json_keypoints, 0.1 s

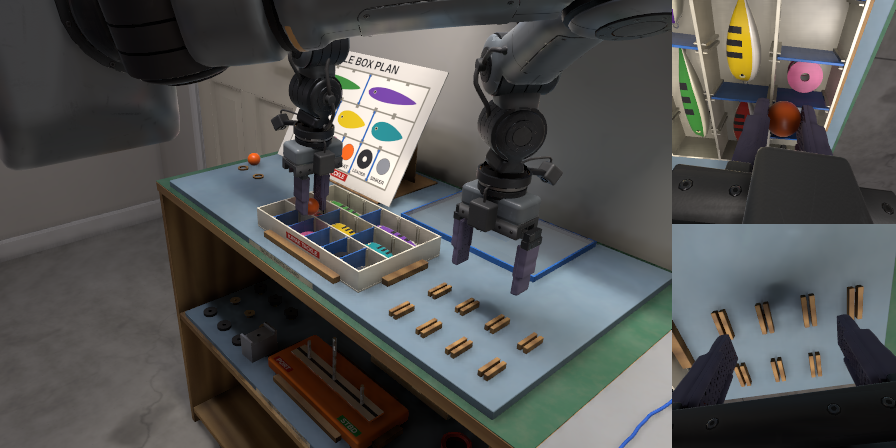R 447 -298 97, 0 0 -100, 1 -100 0, 93. L 391 56 87, 0 8 -100, -100 7 1, 28. Base. Camera -153 -692 510, 56 70 -45, 78 -62 1
{"right": {"points": [447.2, -297.8, 217.4, 446.7, -241.3, 97.5, 447.6, -353.8, 97.3]}, "left": {"points": [390.4, 46.1, 206.5, 366.4, 57.8, 87.1, 414.6, 54.5, 86.8]}, "base": [0.0, 0.0, 0.000]}

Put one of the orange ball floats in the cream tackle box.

{"right": {"points": [447.0, -297.9, 217.4, 446.6, -241.3, 97.6, 447.5, -353.8, 97.3]}, "left": {"points": [379.7, 6.9, 205.9, 369.5, 10.5, 86.0, 389.5, 10.2, 86.0]}, "base": [-0.1, 0.0, 0.000]}
